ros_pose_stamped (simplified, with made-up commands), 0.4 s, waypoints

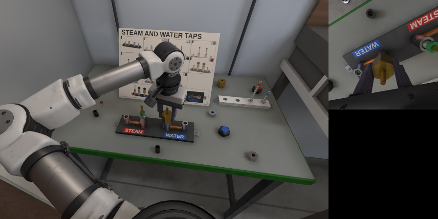R 633 58 85, 0 0 -100, 23 97 0, 36. Base. Head 8 46. Camera 250 12 515, 69 10 -72, 15 -99 0
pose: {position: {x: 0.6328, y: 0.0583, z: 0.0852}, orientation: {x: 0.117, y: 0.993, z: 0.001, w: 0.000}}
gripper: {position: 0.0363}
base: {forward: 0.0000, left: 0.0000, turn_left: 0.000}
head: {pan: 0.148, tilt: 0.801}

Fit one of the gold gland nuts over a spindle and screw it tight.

pose: {position: {x: 0.6324, y: 0.0578, z: 0.0863}, orientation: {x: 0.110, y: 0.994, z: 0.001, w: 0.000}}
gripper: {position: 0.0473}
base: {forward: -0.0001, left: 0.0000, turn_left: -0.001}
